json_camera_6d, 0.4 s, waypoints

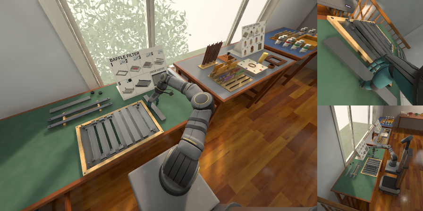R -36 6 832, 0 65 76, -84 41 -35, 33, tips 13 16 105, 18 62 106, 3 61 106. Base. Camera 652, 0 -65 -76
{"arm": {"position": [-0.036, 0.006, 0.832], "rotation": [0.541, 0.642, -0.543, -0.841, 0.411, -0.352], "gripper": 0.033, "thumb": [0.013, 0.016, 0.105], "index": [0.018, 0.062, 0.106], "middle": [0.003, 0.061, 0.106]}, "base": [0.000, 0.000, 0.000]}

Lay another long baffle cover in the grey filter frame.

{"arm": {"position": [-0.036, 0.006, 0.832], "rotation": [0.540, 0.638, -0.549, -0.842, 0.408, -0.354], "gripper": 0.015, "thumb": [0.014, 0.028, 0.103], "index": [0.018, 0.054, 0.104], "middle": [0.003, 0.057, 0.105]}, "base": [0.000, 0.000, 0.000]}
